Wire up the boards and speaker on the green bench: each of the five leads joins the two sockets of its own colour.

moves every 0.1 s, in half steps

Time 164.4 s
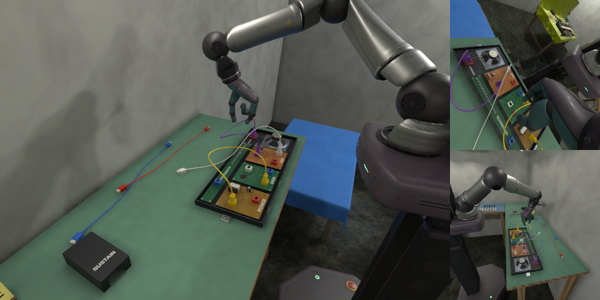C532 R513590442487599492599513499016t515525624i515569625m507543574r490540566l479539559e576507454

R404530490474566505500
R400544489476566506500
R397554489476564506500
R397560489476564506500
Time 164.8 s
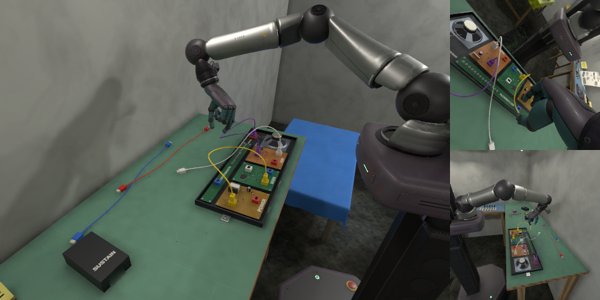C532 R495598440479596483590512459016t515525624i515569625m507543574r490540566l479539559e566520455

R396562487476564506500
R394562489476566506500
R396564487476564506500e453610484
R404568488477560505500e462620483
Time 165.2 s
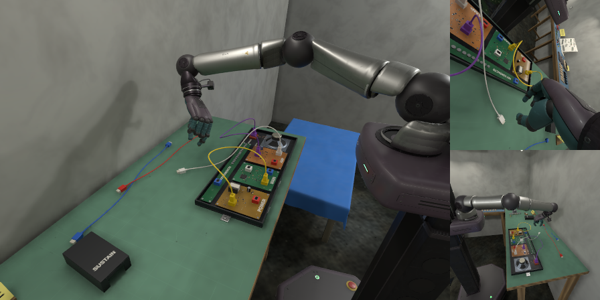C532 R476609438470593479568505427016t515525624i515569625m507543574r490540566l479539559e556537452

R420574490480550505500e471610478
R445582494487536504500
R469584496493522504500
R487570498
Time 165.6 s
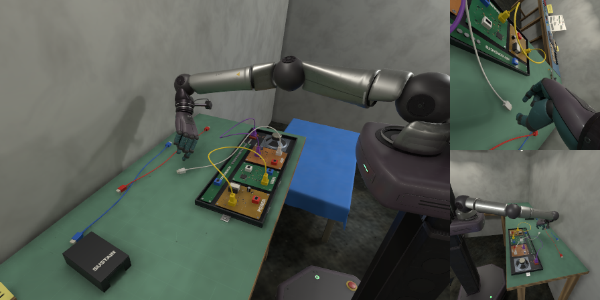C532 R467623436464591478551500414016t515525624i515569625m507543574r490540566l479539559e551554448

R497548500
R501526499
hold
hold
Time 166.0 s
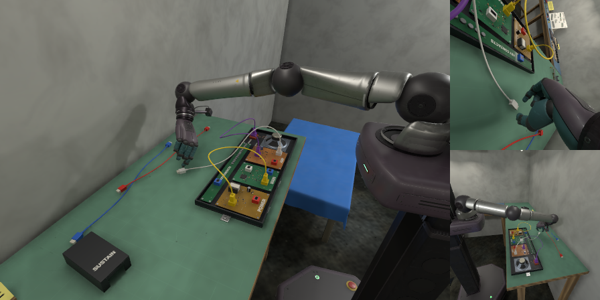C532 R466628436463591479550500414016t515525624i515569625m507543574r490540566l479539559e550558447

hold
hold
R504502499497500506500
R509508498492502512500e530518524
R516516496485504525500e562536546
